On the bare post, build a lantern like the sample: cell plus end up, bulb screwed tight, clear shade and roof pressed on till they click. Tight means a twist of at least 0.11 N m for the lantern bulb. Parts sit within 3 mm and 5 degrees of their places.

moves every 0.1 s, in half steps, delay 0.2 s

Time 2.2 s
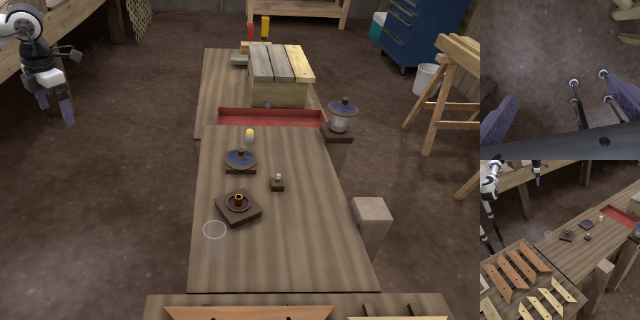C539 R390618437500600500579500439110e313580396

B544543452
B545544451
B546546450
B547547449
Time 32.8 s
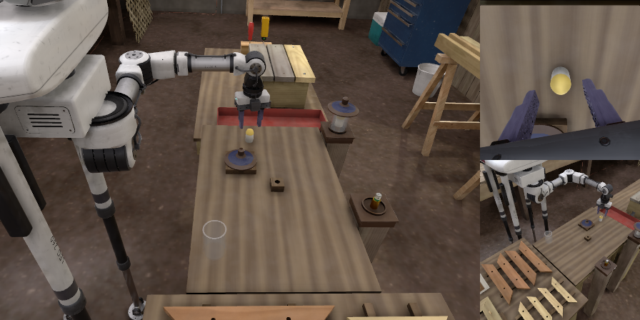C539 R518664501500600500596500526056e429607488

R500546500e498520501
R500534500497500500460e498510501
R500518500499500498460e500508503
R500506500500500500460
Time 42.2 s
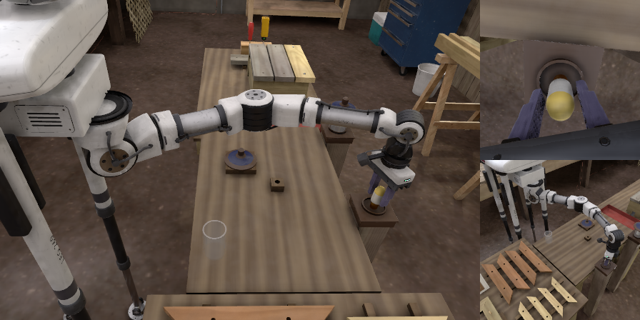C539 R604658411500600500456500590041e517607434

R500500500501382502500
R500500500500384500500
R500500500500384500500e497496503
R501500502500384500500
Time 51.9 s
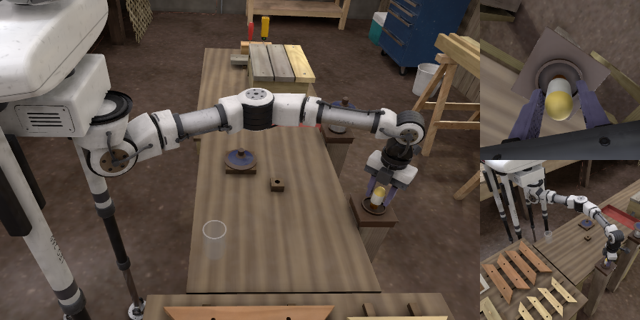C539 R604659411500600500580500441041e517606434

R500500500500384500500e503496500
R500500500500384500500
R500500500500382500500
R500502500500382500500e498496501
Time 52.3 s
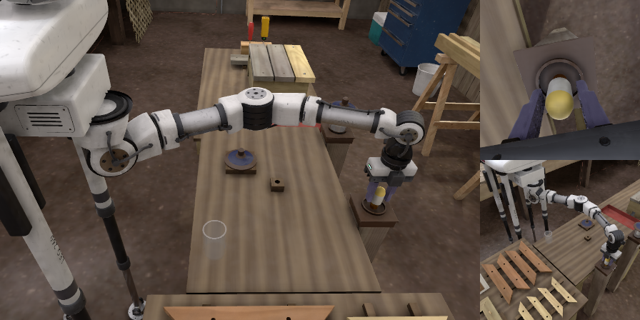C539 R604659411500600500599500517041e517605434

R500500500500408500500
R500498500500452500500
hold
R500500500500498500500
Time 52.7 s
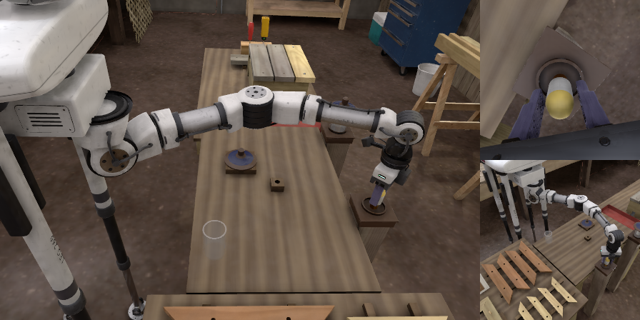C539 R604659411500600500564500576041e516604434

R500500500500500500460
hold
hold
hold
hold
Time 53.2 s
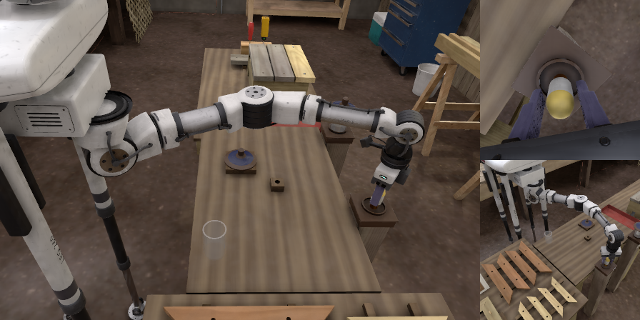C539 R604659411500600500563500578041e516604434

hold
hold
hold
R500500500500524500500
R500500500500566500500
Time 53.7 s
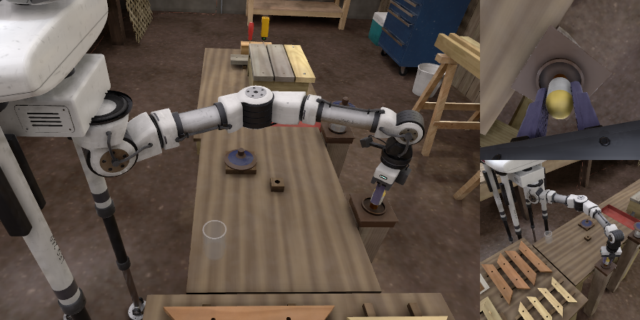C539 R604659411500600500563500578028e516604434

R500500500500602500500e503502497
R500500500500614500500
R500500500500616500500
R500502500500616500500e502502499
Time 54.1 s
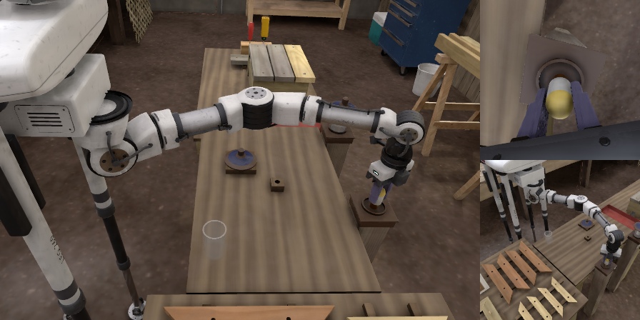C539 R604659411500600500592500539028e517605434

R500502500500616500500
R500502500499616498500e500498503
R500502500499618498500
R502502499500618500500
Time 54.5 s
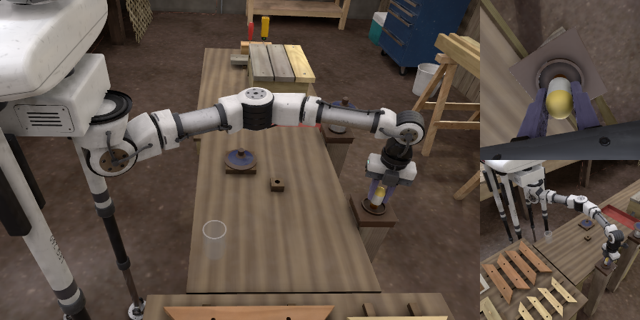C539 R604659412500600500592500462028e517605434

R502502499500616500500e503504497
R502502499497616500500
R500502500497616500500e497496503
R500502500497618500500
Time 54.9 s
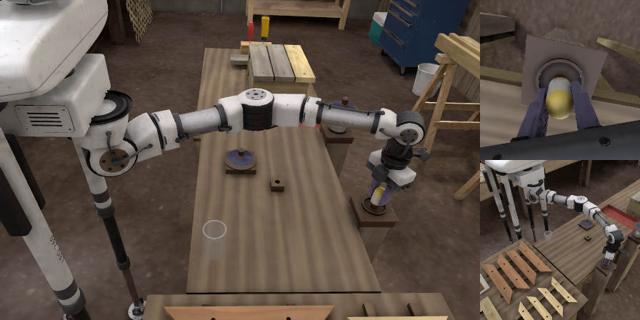C539 R604659412500600500536501407028e517606434

R502502499498618501500
R502502499498616501500
R500502497497616500500e497500503
R499502498497616500500
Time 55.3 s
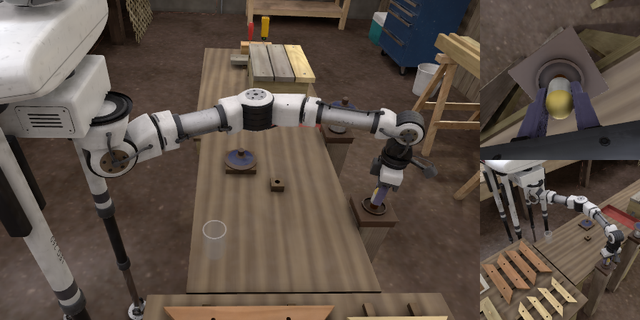C539 R604659412500600501457500410028e517606434

R499502498497618500500
R499502498498616501500e500502500
R499502498498616501500
R499502498498616501500
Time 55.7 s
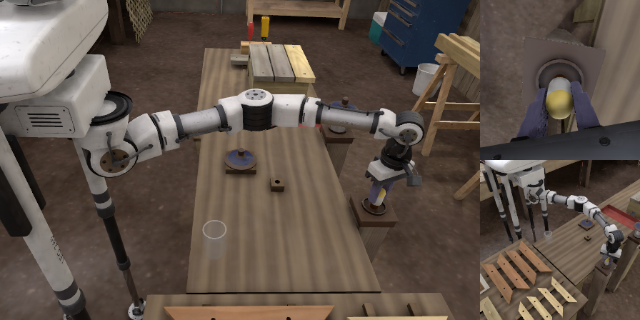C539 R604659412500600500405501468028e517606434

R499502498498618501500e503504497
R499502498498618501500
R499502498498616501500
R499502498498616501500e499496498
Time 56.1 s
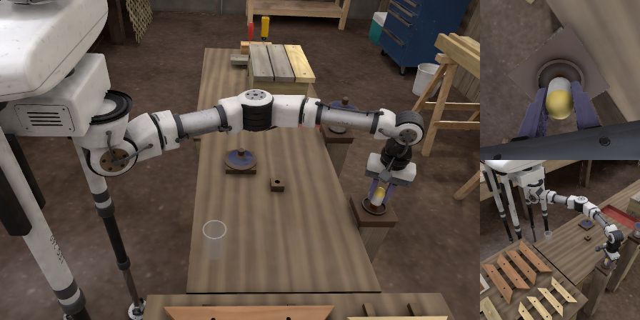C539 R604659412501600500411500546028e517607434

R499502498498616501500
R499502498498616501500
R499502498500592500500
R499502498500550500500
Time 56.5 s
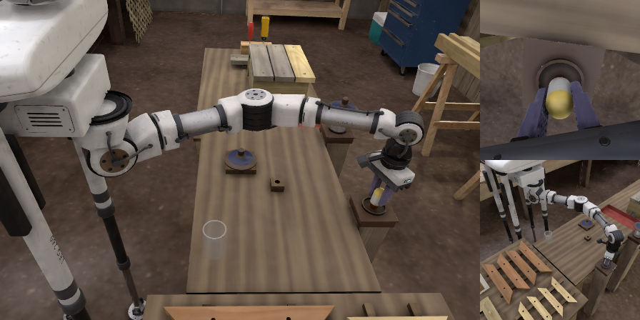C539 R604659412500600500471500596028e517606434

hold
hold
hold
R500502500498500501512
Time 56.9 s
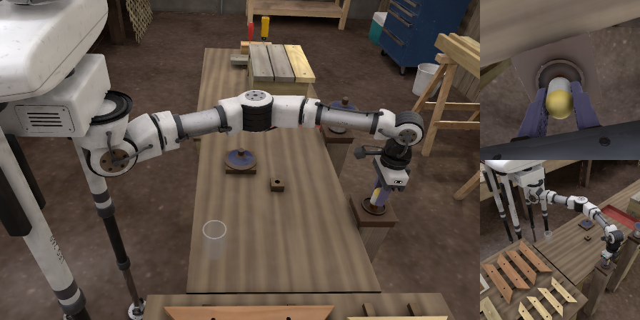C539 R604659412501600500503500600028e517607434

hold
hold
hold
hold
hold
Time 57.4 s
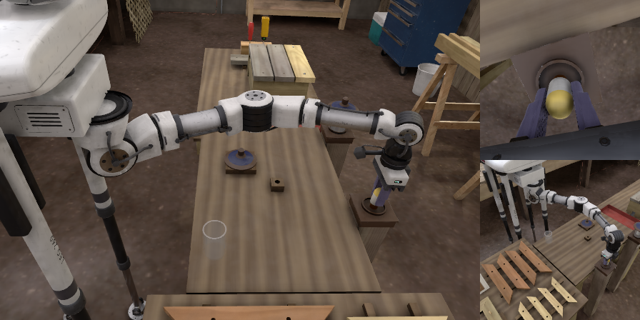C539 R604659411500600500504500600036e517607434

R500498500500476500500
R500498500501432502500e500494497
R500500500501398502500
R500500500501384502500
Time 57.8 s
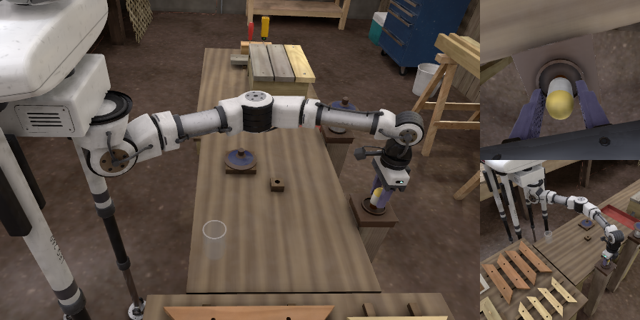C539 R604659411500600499493501600040e517608434

R500500500500384500500e498496501
R500498500500382500500
R500498500500382500500
R500500500501382502500
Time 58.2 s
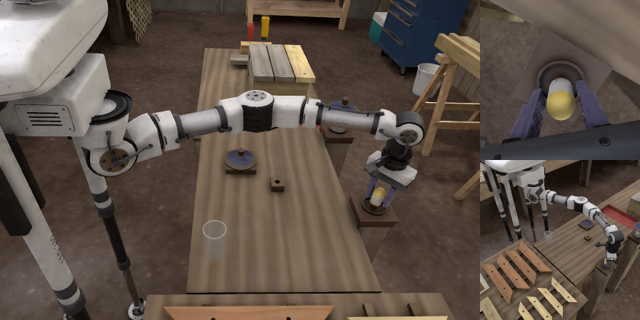C539 R604660411500600500424500565040e517607434

R500502500501384502500e503498497
R500500500501384502500
R500500500500384500500e497490503
R500500500500382500500
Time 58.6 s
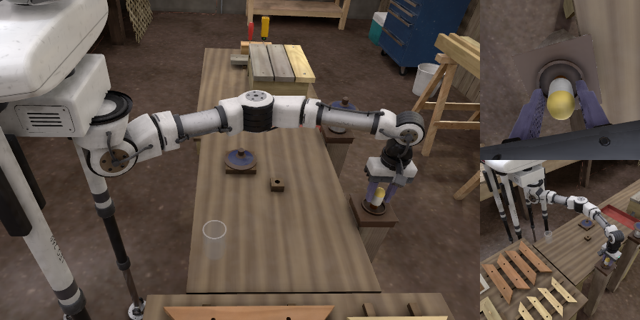C539 R604659411500600500400500490040e517607434

R500498500501382502500
R500498500501382502500
R500500500500382500500e503498500
R500500500500384500500
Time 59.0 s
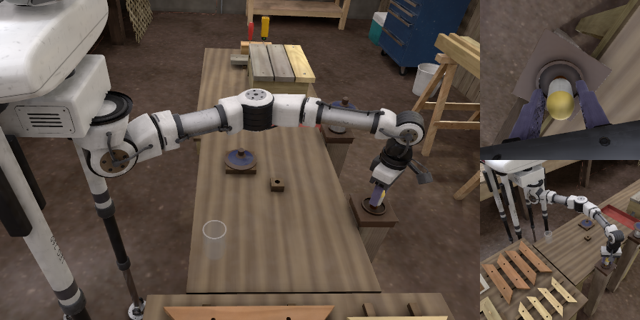C539 R604659411500600500439500421040e517606434

R498500501500384500500
R498500501501382502500e497498500
R500500500501406502500
R502498499500450500500
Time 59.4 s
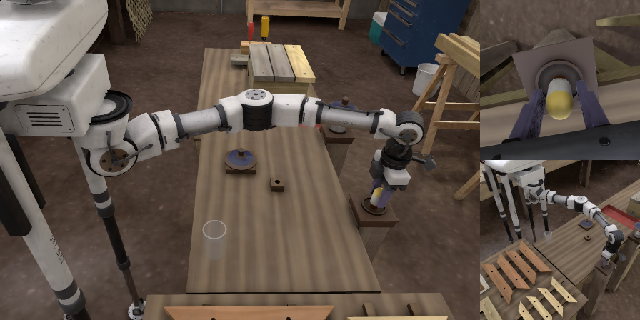C539 R604659411500600500515500401040e517606434

hold
hold
R500500500500500500483
hold
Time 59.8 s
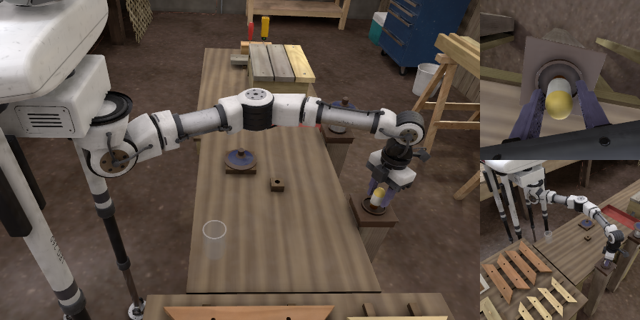C539 R604659411500600500546500411040e517606434

hold
hold
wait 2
R500500500500524500493
R500502500500568500504
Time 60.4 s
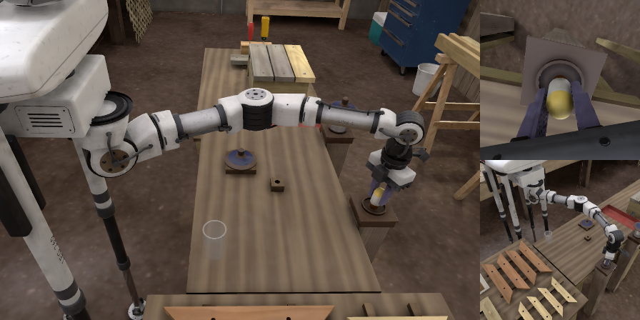C539 R604659412500600500546500411028e517606434

R500502500500602500500e500498500
R499502498500614500500
R499502498500616500500
R500502500500616500500e500502500
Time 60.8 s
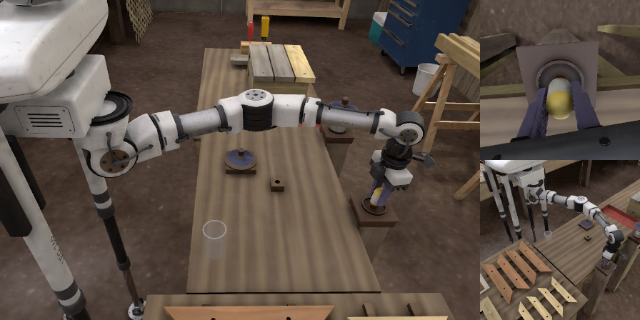C539 R604659412500600500509500400028e517606434

R500502500499616498500
R500502500499616498500
R500502500498616501500e499500498
R500502500498616501500
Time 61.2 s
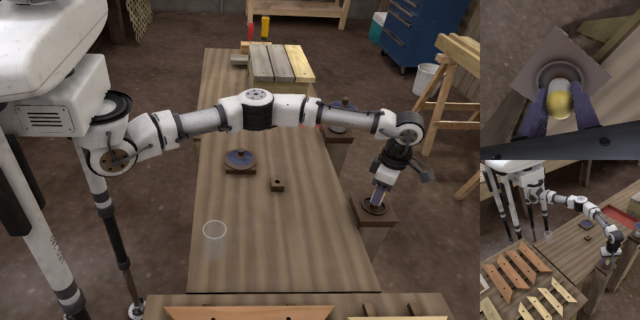C539 R604659411500600500435500424028e517606434

R502502499499616498500
R502502499497616500500e500502500
R502502499497616500500
R501502502500618500500
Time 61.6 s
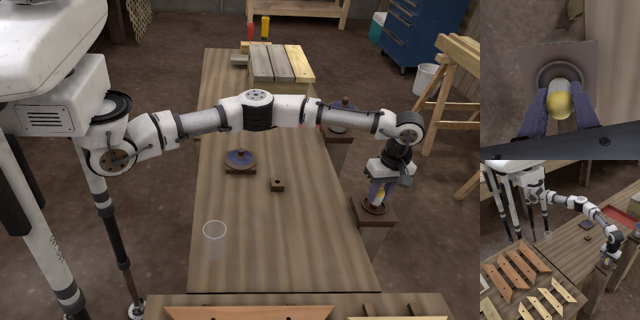C539 R604659412500600500400500494028e517607434

R501502502499596498500
R503502500499554498500
hold
R503502500
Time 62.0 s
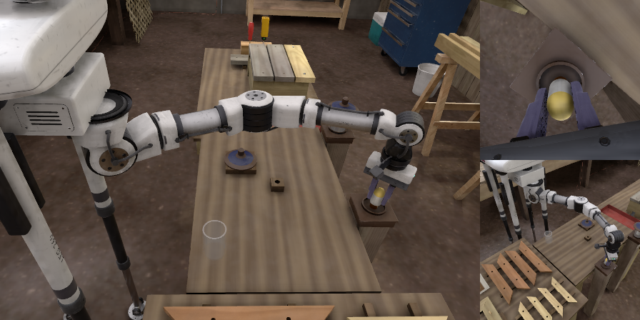C539 R603659411499600500423500563029e517607434

hold
R503502500502502499514
hold
hold
hold
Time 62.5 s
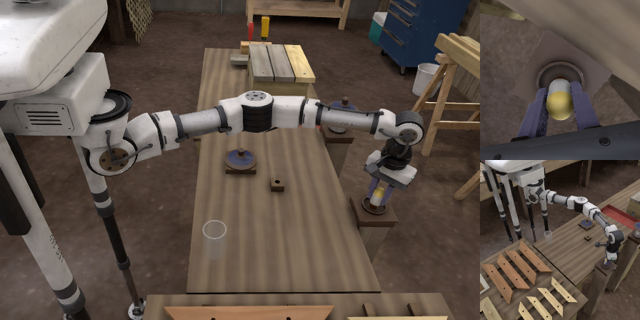C539 R603659411499600499427500569028e517608434

R501502502500500500500
hold
R500498500
R500492500
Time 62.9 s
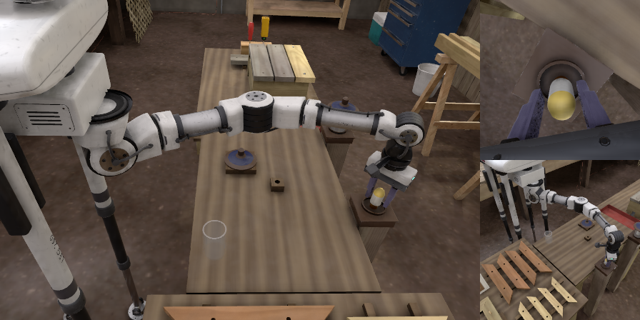C539 R604660411500600500428500569042e517608434

R500480500e499482498
R500462500
R500446500
R499438498
